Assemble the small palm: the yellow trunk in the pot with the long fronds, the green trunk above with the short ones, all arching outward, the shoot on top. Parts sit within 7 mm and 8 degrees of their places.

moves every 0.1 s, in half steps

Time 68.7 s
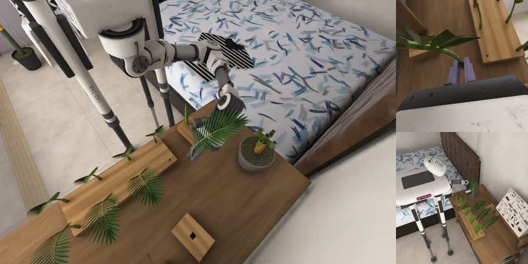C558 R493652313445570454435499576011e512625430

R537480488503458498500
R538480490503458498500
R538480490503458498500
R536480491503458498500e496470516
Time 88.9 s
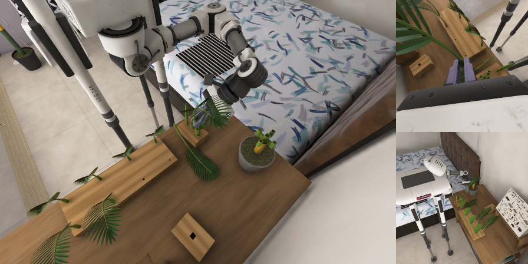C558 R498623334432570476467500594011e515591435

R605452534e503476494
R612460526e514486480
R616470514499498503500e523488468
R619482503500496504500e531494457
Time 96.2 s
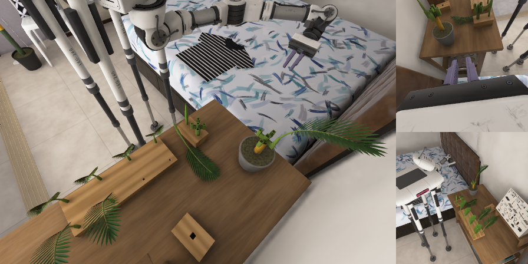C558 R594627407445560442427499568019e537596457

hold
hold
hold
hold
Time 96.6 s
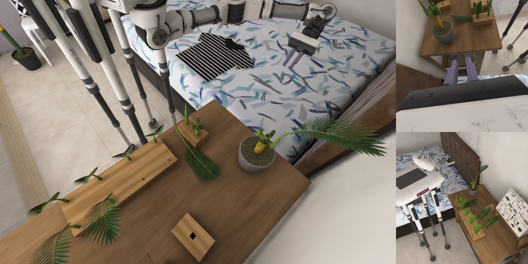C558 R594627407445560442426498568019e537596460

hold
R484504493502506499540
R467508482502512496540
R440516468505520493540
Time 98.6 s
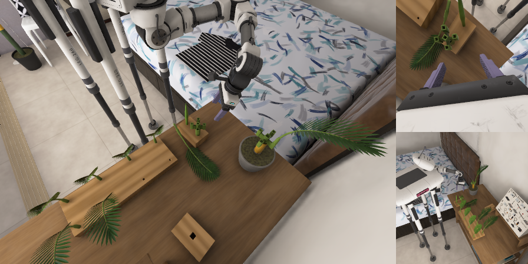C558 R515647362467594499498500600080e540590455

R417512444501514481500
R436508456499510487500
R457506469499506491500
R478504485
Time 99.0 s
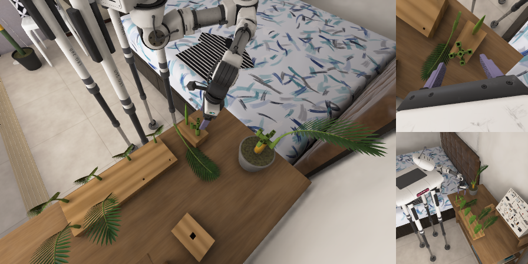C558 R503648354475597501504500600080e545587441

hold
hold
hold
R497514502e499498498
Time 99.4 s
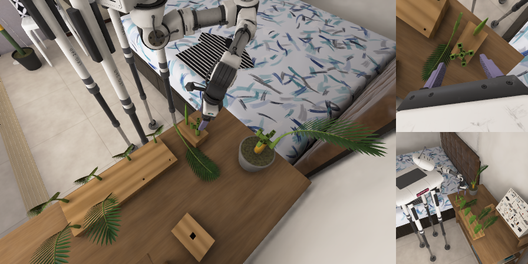C558 R503649354475597501504500600080e545587440

R491532501500502500500
R487550501
R485558502
R485554502
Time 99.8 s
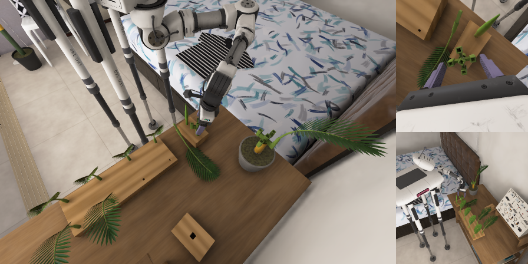C558 R500659354475597501505500600080e545591439

R488544500
R495524499
R498510501
hold
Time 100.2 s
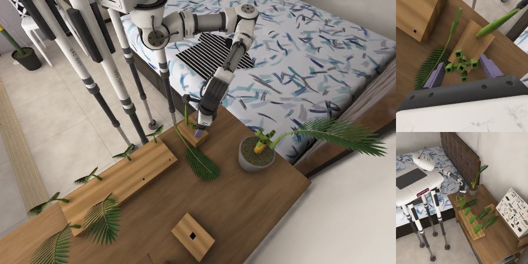C558 R499663354475597501505500600080e546594438

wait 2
R500500500500500500460
R500500500500500500460
R500500500500500500460
R500500500500500500460
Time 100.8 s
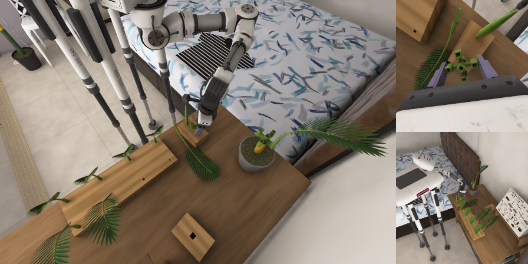C558 R499663354475597501505500600065e546594438

R500500500500500500490
R500500500500500500490
R500490500500500500490
R500476500e499480498
R500460500
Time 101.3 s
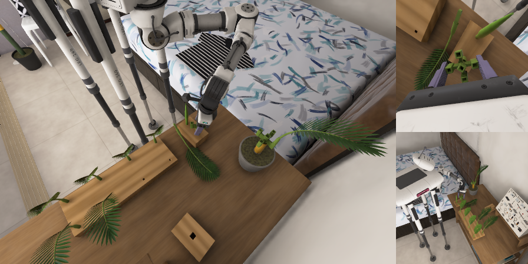C558 R499661354475597501505500600065e546593438

R500448500
R506448499500496500500
R514452497500490500500
R529454495500480500500
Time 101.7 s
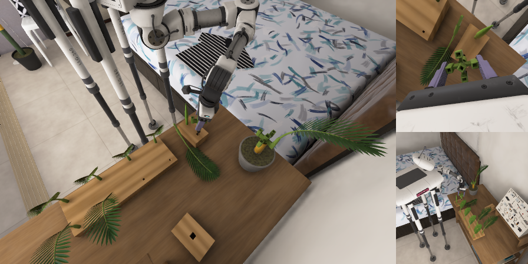C558 R500651354476597500502500600065e545588439

R544446493499472498500e489466525
R555438492501464497500e488462528
R559436490502460499500e488460523
R563436489502460499500e488462523
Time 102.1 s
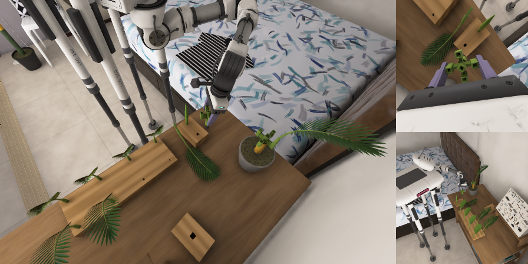C558 R510639352477597495479500598065e543581444

R566436487500460500500e487462517
R568436486500460500500
R568436486500460500500
R567440485500460500500
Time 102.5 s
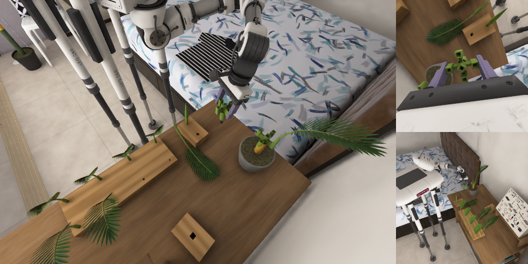C558 R524627349479597489453500588065e541574447

R568444482500460500500e493466495
R564448479500460500500e492462491
R562450476502460499500e494462485
R559456473502460499500e496468481
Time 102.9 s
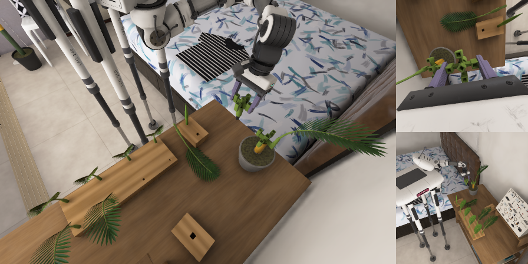C558 R537616345483597484430500572065e539567445

R558462472500460500500e500478477
R554470469500460500500e508500474
R550476467500460500500e511508471
R547484462500460500500e507498468
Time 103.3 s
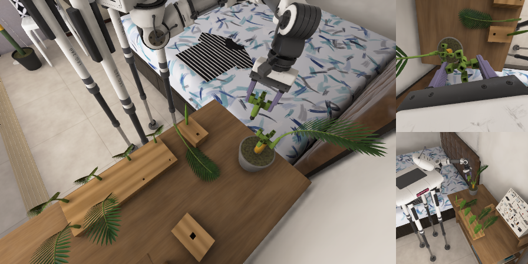C558 R548609339488597480413499549065e540566440

R545488458500460500500e502484467
R540494457497460499500
R537498456497462499500
R533504461497468499500e510512469
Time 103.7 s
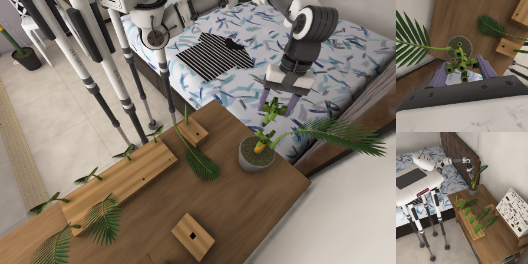C558 R555608332493597477404500527065e541563433

R523504468498476501500e512522472
R512504481498486501500e509518483
R505500493500494500500e503508494
hold
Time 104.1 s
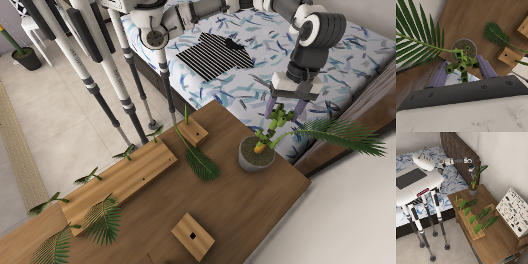C558 R559608326496597475401499512065e543566429

R500500500
R501500502500500500500
R500502500
R500504500
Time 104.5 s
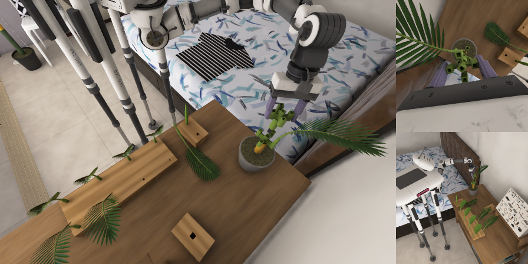C558 R559608326497597475401499512065e543567429

R502508496
R504510495
R504512495502500499500
R502512496
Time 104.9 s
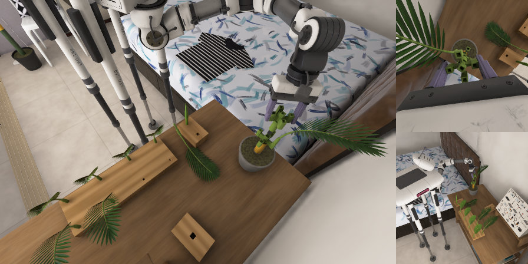C558 R560610325496597476401499512065e543568428

R502510496
R501512497
R500512500
R500512500
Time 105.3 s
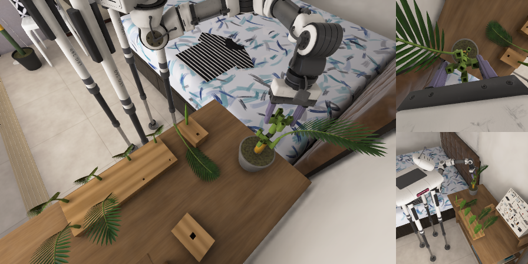C558 R560613325497597476401500512065e544569427

R500512500
R500512500
R500514500
R501512502
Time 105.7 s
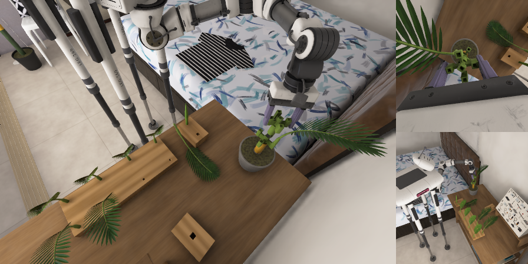C558 R560615325497597476401499512065e544570428

R501512502
R500512500e500498500
R500512500
R500512500
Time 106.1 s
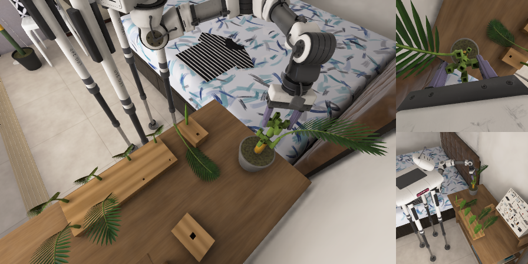C558 R560618325497597476401500512065e544570428

R500512500
R500512500
R500512500
hold
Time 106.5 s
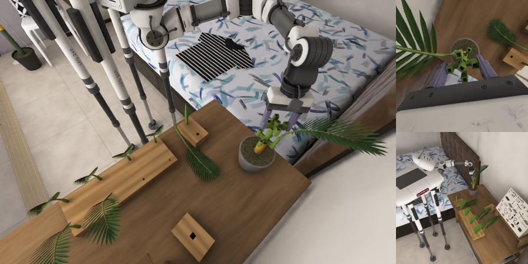C558 R560620325497597476401500512065e544572428

hold
hold
R500502500500500500510
hold
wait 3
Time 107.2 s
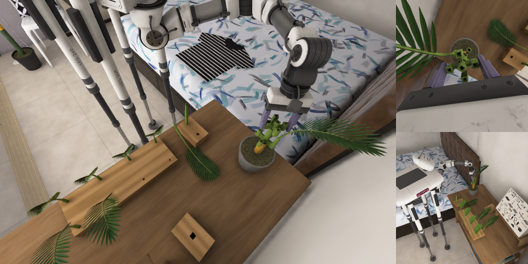C558 R560620325497597476401499512070e545572428

hold
R500498500
R501488502
R501476506
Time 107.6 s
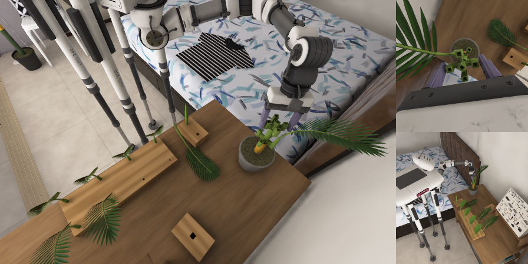C558 R560619325497597476401500512075e544572429

R501464509
R501458511e493476504
R502460508
R502470508
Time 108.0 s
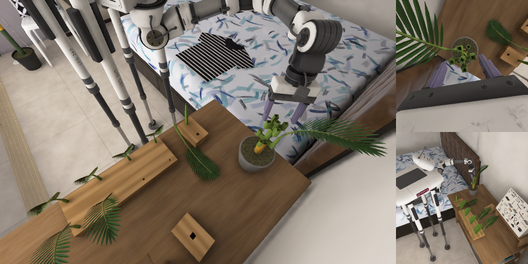C558 R560611327497597476401500512075e543568430

R500486504
hold
hold
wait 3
R499500498
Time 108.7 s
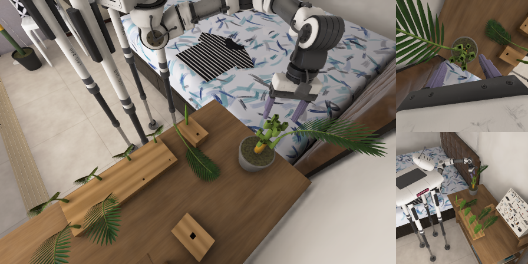C558 R560610328497597476401500512075e543567430

hold
hold
hold
R493496504504496500460
R483492507509490499460
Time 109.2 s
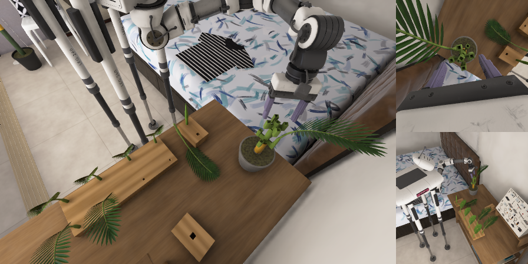C558 R559610328497597478401499510075e543567430

R469488513516482500460e495482491
R456486520519474501500e496486489
R445488525523470503500
R437494527526470506462
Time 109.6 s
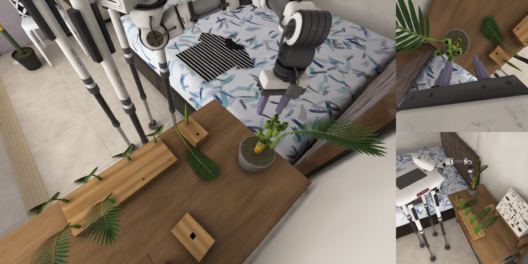C558 R550607332499600490400499492040e542563428

R431504528527470510500
R428516527526470513500e494478485
R424528528525472516500e498488488
R421538527524474518500e500498488
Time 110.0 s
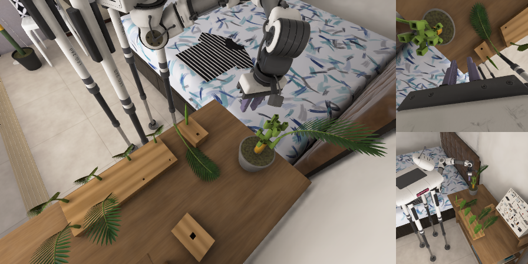C558 R536611338491599507404494471023e540559425

R421548527523476524500e506514490
R424552525520476528500e509524492
R428558523520478530500e514534497
R429562520518478531500e517544497
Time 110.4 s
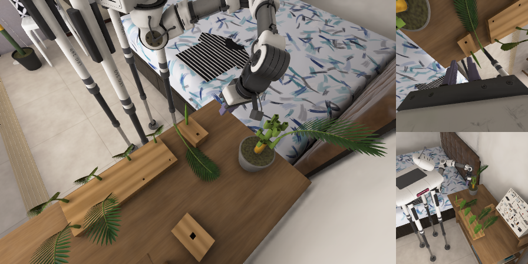C558 R522621342474595517411484456023e542563423

R432566518514480533500e517552502
R434568517512480532500
R439570519510480533500
R441572518510480533500
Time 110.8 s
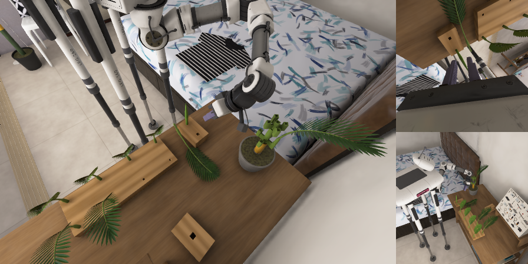C558 R507636346448583520426468441023e545574425

R444576516508480534500e512576521
R446578515508478534500e508576526
R446580515505476534500
R446582515506476531500
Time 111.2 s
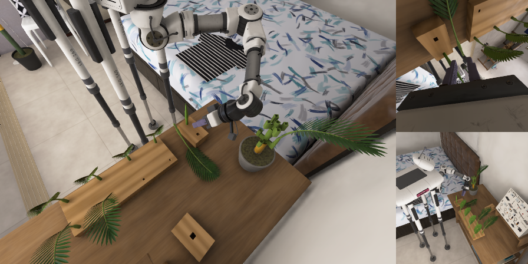C558 R498650349430570516442458430023e547590429

R451580514505476529500
R455576514506476527500e489578529
R465560511506480522500
R477542508505488513500
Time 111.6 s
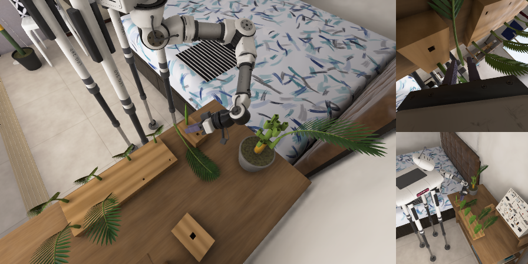C558 R488666352416553505464452420023e545606436

R490522503503494505500
R497508502501498502500
R500500500
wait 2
R498500501
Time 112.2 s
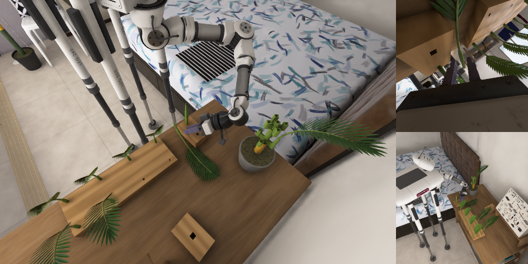C558 R487668353415552505466452419023e545609437

R494502501
R490506503
R489506501
R489506501
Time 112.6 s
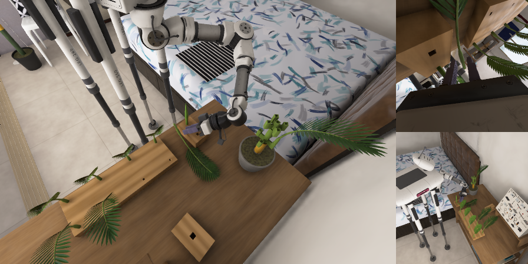C558 R485668353415552505466452419023e545610437

R489506501
R490506503
R490506503
R490506503
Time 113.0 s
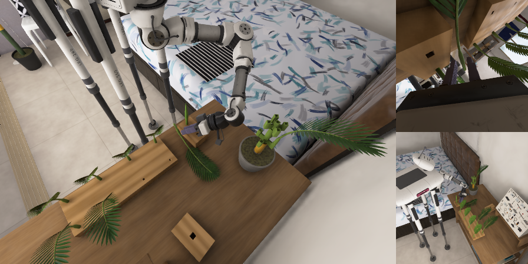C558 R483670354415552505466452419023e544611437

R489506504
R490504503
R489506501
R488506500
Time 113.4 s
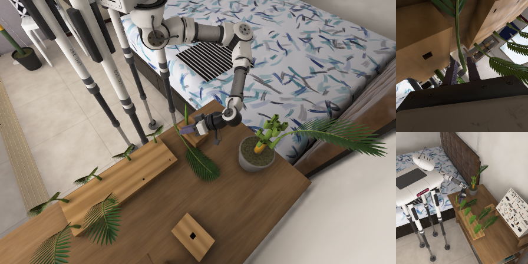C558 R481671354415552505466452419023e544611437

R488506500
R489506501
R489506501
R489506501
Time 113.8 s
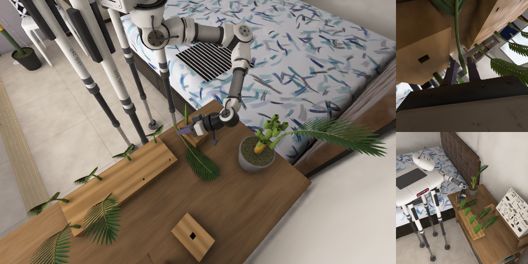C558 R479672354415552505466452419023e544612437

R490506499e501498495
R490508499
R491506501
hold
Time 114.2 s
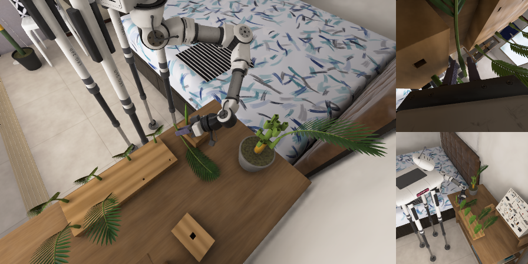C558 R477673354415552505466452419023e544613436

hold
hold
R500500500502500499477
hold
R500500500500500500500
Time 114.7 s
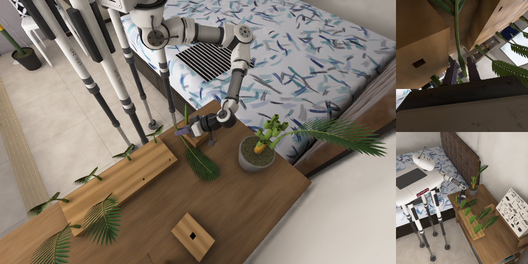C558 R477673354415552505466452419023e544612436

hold
hold
hold
hold
hold
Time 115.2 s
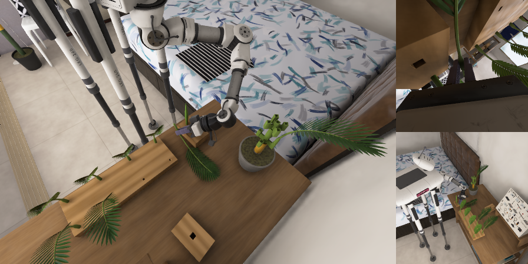C558 R477673354415552505466452419011e544613436

R500492500
R500478500
R500464500
R501458497499500498500
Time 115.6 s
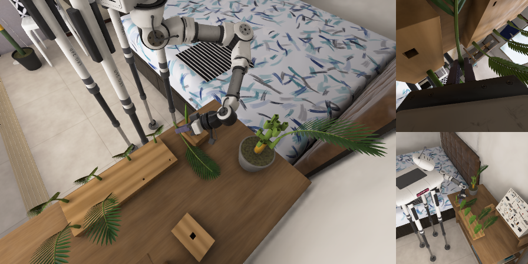C558 R477668354415552505466452419011e544611437

R503462494498500497500
R506470487497500490500
R514476480496500484500e508460486
R523474468492500474500e511440480
